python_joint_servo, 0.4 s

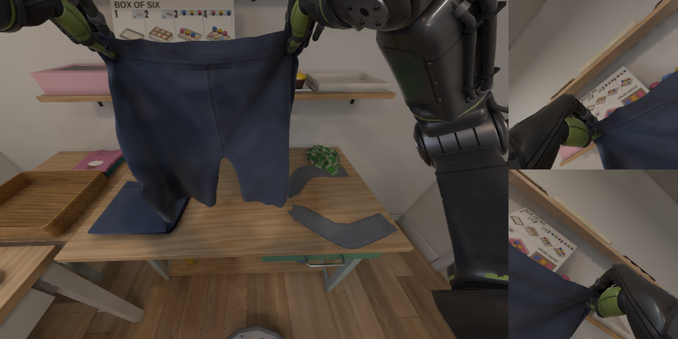R joints 105 30 -49 116 36 -106 56, 487 -125 1424, 72 -2 -69, 69 -2 72, 0, tips 15 40 125, 22 51 126, 5 51 126, -12 47 122, -28 49 109. L joints 128 54 -79 118 55 -78 64, 493 195 1421, 72 -2 -69, -69 2 -72, 0, tips 15 -39 125, 21 -53 126, 4 -50 125, -13 -47 122, -27 -49 109. Torso joints 468. Base. Head -7 40. Camera 108 -10 1446, 76 -9 -65, -12 -99 0
right.servo_j([1.824, 0.530, -0.850, 2.028, 0.629, -1.851, 0.984])
right.gripper.move(0.000)
right.move_thumb(0.015, 0.040, 0.125)
right.move_index(0.022, 0.051, 0.126)
right.move_middle(0.005, 0.051, 0.126)
right.move_ring(-0.012, 0.047, 0.122)
right.move_little(-0.028, 0.049, 0.109)
left.servo_j([2.238, 0.948, -1.383, 2.060, 0.962, -1.359, 1.121])
left.gripper.move(0.000)
left.move_thumb(0.015, -0.039, 0.125)
left.move_index(0.021, -0.053, 0.126)
left.move_middle(0.004, -0.050, 0.125)
left.move_ring(-0.013, -0.047, 0.122)
left.move_little(-0.027, -0.049, 0.109)
torso.move(0.468)
base.move(0.000, 0.000, 0.000)
head.move(-0.122, 0.700)

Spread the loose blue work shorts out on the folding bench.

right.servo_j([1.831, 0.458, -0.870, 1.959, 0.608, -1.827, 0.988])
right.move_thumb(0.019, 0.075, 0.107)
right.move_index(0.018, 0.030, 0.116)
right.move_middle(0.005, 0.040, 0.121)
left.servo_j([2.233, 1.006, -1.370, 2.035, 0.981, -1.351, 1.053])
left.move_thumb(0.020, -0.076, 0.106)
left.move_index(0.019, -0.030, 0.116)
left.move_middle(0.005, -0.041, 0.120)
left.move_little(-0.028, -0.050, 0.109)
head.move(-0.119, 0.700)
